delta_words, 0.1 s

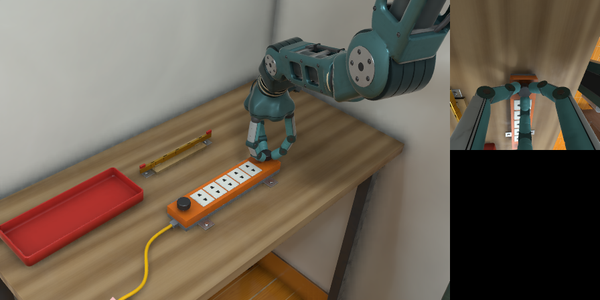R 124 685 893, 5 99 -10, 30 -11 -95, 17, tips 0 -18 152, 14 8 152, -14 8 151. Base. Camera 733, 3 61 79, 100 -5 0

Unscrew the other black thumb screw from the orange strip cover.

R right 1 away 1 cw 2 close 15t500514493i484490490m514490491 B500500500
